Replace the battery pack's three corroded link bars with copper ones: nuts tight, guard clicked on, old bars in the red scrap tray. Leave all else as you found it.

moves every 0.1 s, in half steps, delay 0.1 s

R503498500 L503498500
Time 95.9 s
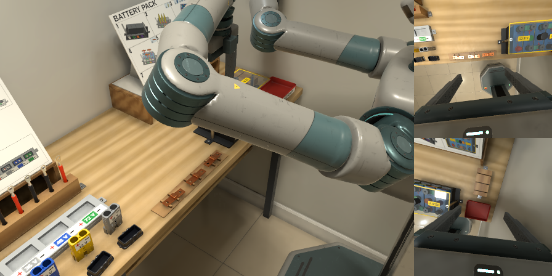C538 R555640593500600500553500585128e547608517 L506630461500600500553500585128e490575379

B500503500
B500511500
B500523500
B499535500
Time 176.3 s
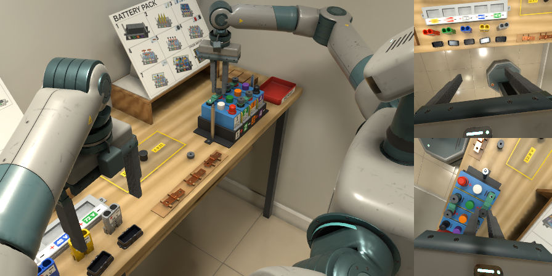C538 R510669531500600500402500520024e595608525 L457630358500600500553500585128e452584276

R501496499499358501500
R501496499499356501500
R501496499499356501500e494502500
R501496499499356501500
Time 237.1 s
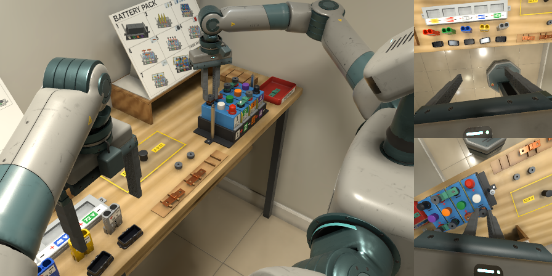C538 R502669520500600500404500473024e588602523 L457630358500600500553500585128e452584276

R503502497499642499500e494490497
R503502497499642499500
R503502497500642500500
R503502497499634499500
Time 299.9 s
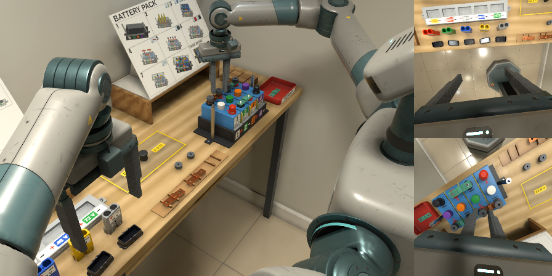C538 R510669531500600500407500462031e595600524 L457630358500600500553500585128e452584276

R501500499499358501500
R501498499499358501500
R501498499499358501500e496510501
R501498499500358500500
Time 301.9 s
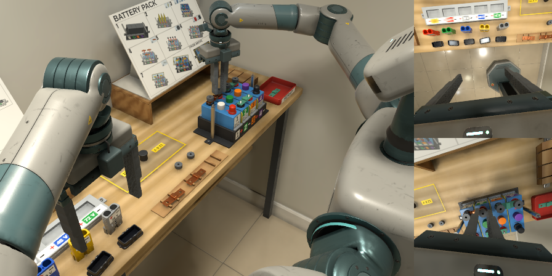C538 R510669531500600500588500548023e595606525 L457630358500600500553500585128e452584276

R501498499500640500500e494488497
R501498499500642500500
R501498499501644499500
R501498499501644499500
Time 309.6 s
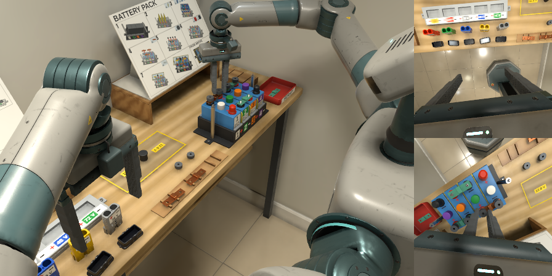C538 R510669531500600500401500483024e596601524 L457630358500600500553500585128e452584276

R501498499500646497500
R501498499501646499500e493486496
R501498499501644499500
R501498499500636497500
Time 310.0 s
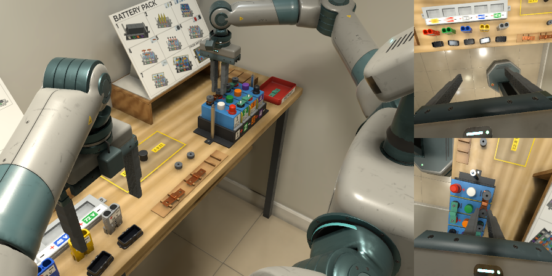C538 R510669531500600500422500562024e596599524 L457630358500600500553500585128e452584276

R501498499500598497500
hold
hold
R501498499500504500500
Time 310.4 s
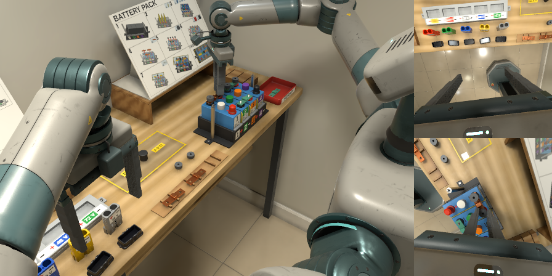C538 R510669531500600500473500596024e595597523 L457630358500600500553500585128e452584276

hold
hold
hold
R501496499500496500510
R501496499500484500508
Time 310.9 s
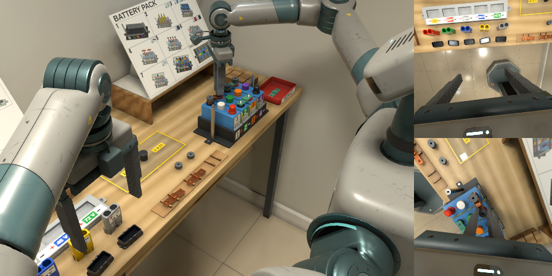C538 R510669531500600500474500597024e595597523 L457630358500600500553500585128e452584276

R501496499499446501500
R503498497499406501500e493506501
R503498497500374500500
R501498499500362500500
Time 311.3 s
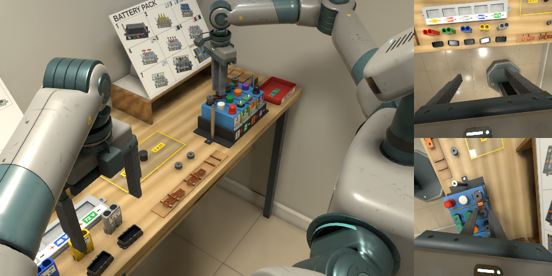C538 R510669531500600499443500582032e595598523 L457630358500600500553500585128e452584276

R501498499500358500500
R501498499499358501500e496510501
R503498500500356500500
R501498499499356501500
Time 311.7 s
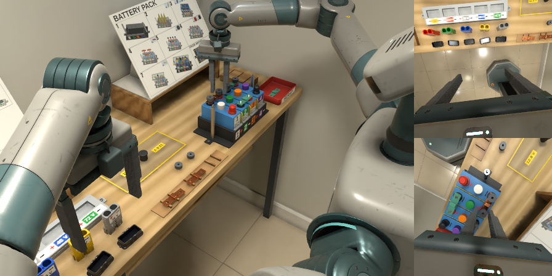C538 R510669531500600500401500515032e595600524 L457630358500600500553500585128e452584276

R501498499500356500500
R501498499499358501500e496508501
R501498499500358503500
R501498499499358501500
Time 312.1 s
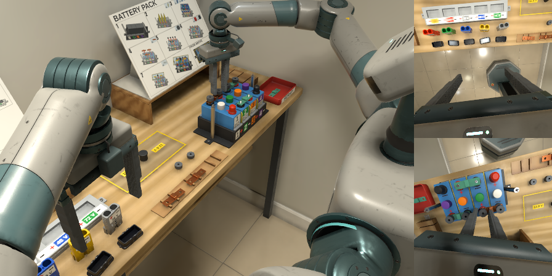C538 R510669531501600500422500437032e595601524 L457630358500600500553500585128e452584276

R503498497500358500500
R501498499500356500500e494508500
R501498499500356500500
R501498499499356501500
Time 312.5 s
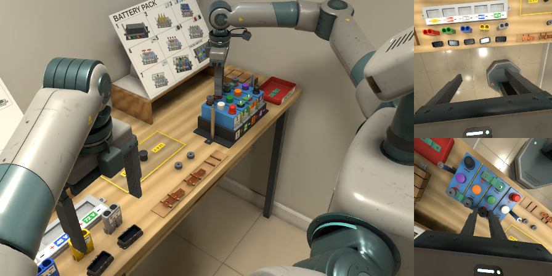C538 R510669531501600500494500400032e595603524 L457630358500600500553500585128e452584276

R501498499499358501500
R501498499499358501500e496508501
R503498500500358500500
R501498499500356500500
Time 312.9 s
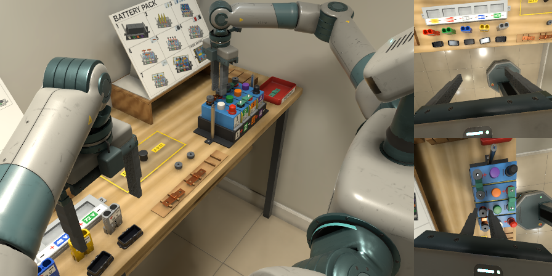C538 R510669531500600500569500428032e595604525 L457630358500600500553500585128e452584276

R501498499500356500500e494506500
R501498499499358501500
R501498499499358501500
R501498499499364501500
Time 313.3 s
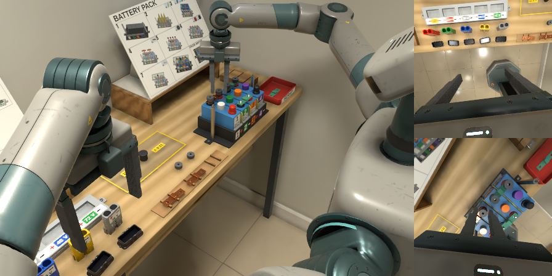C538 R510669531500600500600500502032e595605525 L457630358500600500553500585128e452584276

R501498499500398500500
R501498499500440500469e496496499
R501496499500478500500
R501496499500506500500
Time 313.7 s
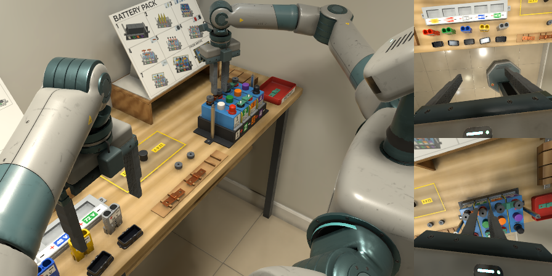C538 R510669531500600499584500554024e596607525 L457630358500600500553500585128e452584276

R501496499500552500500
R501496499501596499500
R501496499501628499500
R501496499501640499500
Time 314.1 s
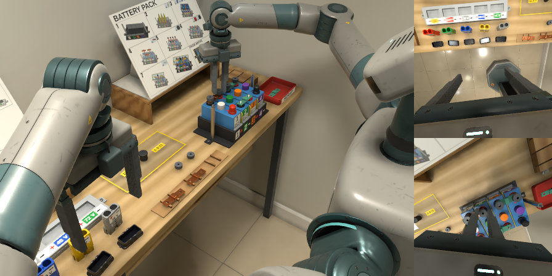C538 R510669531500600500597500525024e596606525 L457630358500600500553500585128e452584276

R501496499501644499500e494488497
R501496499501644499500
R501496499501644499500
R501496499501644499500
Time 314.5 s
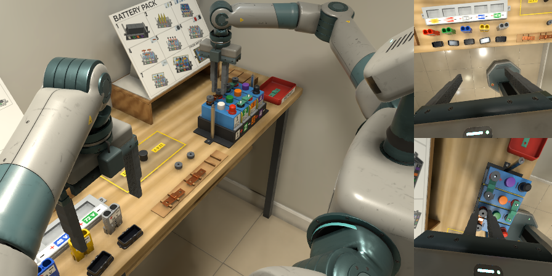C538 R510669531500600500584500446024e596604525 L457630358500600500553500585128e452584276

R501496499501644499500
R501496499500644500500e494488497
R501496499500644500500
R501496499500644500500
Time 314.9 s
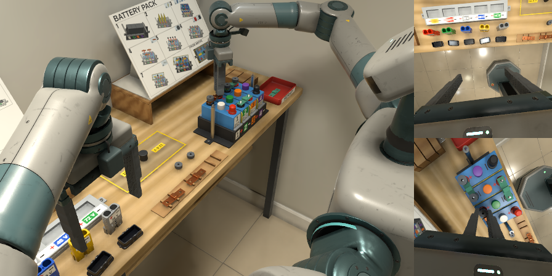C538 R510669531500600500516500401024e595604524 L457630358500600500553500585128e452584276

R501496499500644500500
R501496499500644500500
R501498499501644499500e494490497
R501498499501644499500
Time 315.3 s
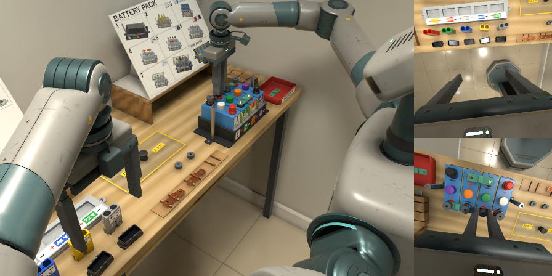C538 R510669531500600500438500422024e595602524 L457630358500600500553500585128e452584276

R501498499501644499500
R501496499501644499500
R501496499501644499500e493486496
R501498499501644499500
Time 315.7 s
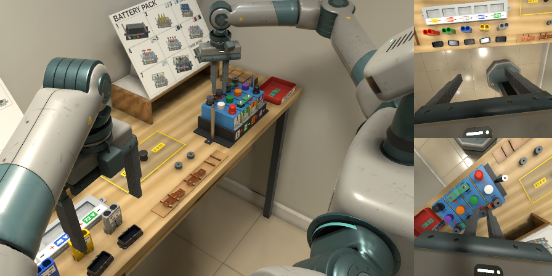C538 R510669531500600500400500493024e596601524 L457630358500600500553500585128e452584276

R501498499500644497500
R501498499499644499500
R501498499499644499500e493486496
R501496499499636499500
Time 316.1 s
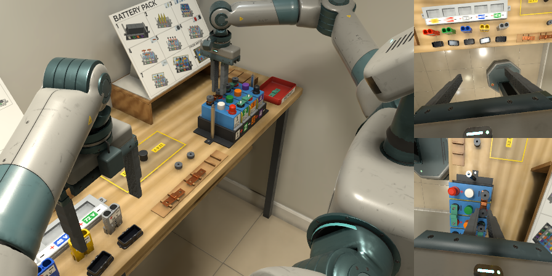C538 R510669531500600500428500569024e596599524 L457630358500600500553500585128e452584276

R501496499499598499500
R501496499499554499500
hold
hold
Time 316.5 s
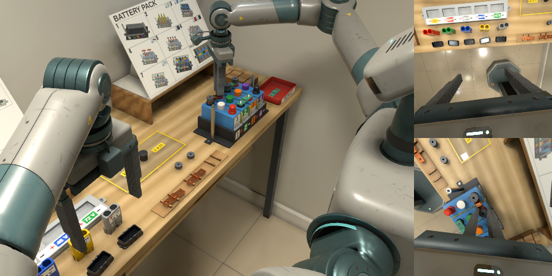C538 R510669531500600500473500596024e595597523 L457630358500600500553500585128e452584276

hold
hold
R503496497500496500510
R503496497500484500508
R503496497500448500500
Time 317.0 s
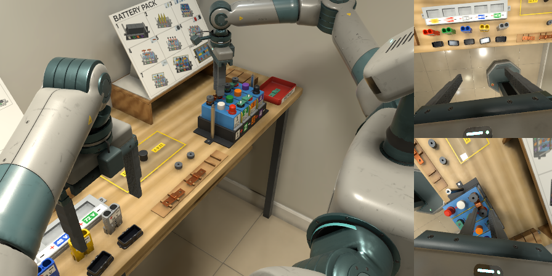C538 R510669531500600500473500596033e595597523 L457630358500600500553500585128e452584276

R501498499500410500500
R501498499500382500500
R501498499500370500500e493508501
R501498499500366500500
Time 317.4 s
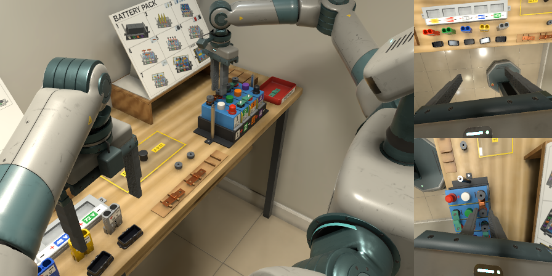C538 R510669531500600500430500571032e595598523 L457630358500600500553500585128e452584276

R501498499499366501500
R501498499499366501500
R503498500500366500500
R501498499500366500500e494506500
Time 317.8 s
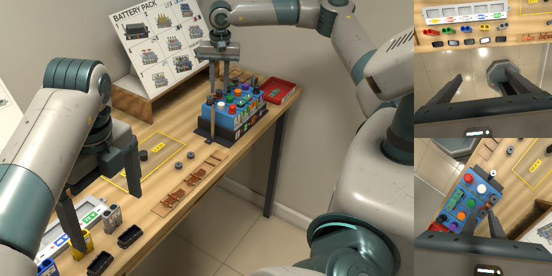C538 R510669531500600500400500502032e595600524 L457630358500600500553500585128e452584276

R501498499500366500500
R501496499499366501500
R501496499499364501500
R503498500499364501500e499510501
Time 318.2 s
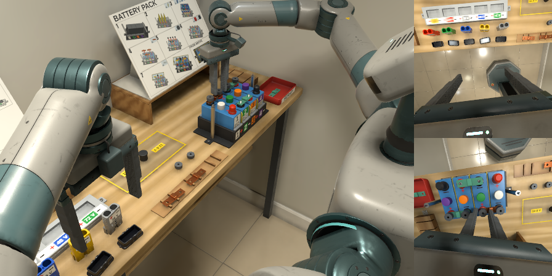C538 R510669531500600500428500431032e595601524 L457630358500600500553500585128e452584276

R501500499500366500500
R501500499500366500500
R501498499500366500500e497506500
R501498499499366501500
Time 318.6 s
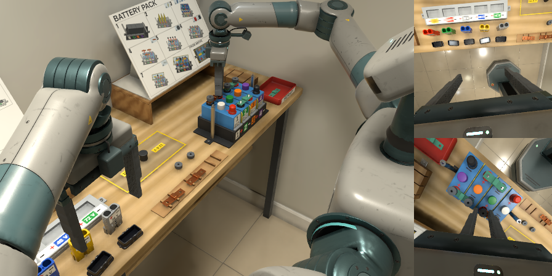C538 R510669531501600500497500400032e595603524 L457630358500600500553500585128e452584276

R501496499499366501500
R501498499499366501500
R501498499500366500500e494504500
R503498497500366500500
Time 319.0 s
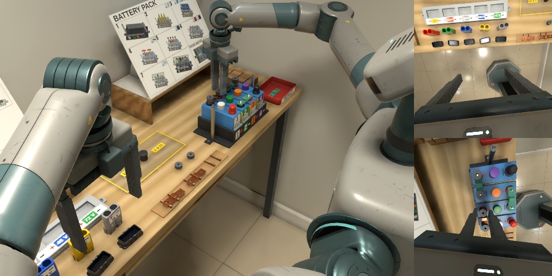C538 R510669531500600500568500427032e595604525 L457630358500600500553500585128e452584276

R503498497500366500500
R503498497499366501500
R501498499499364501500
R500498500499364501500e494504500
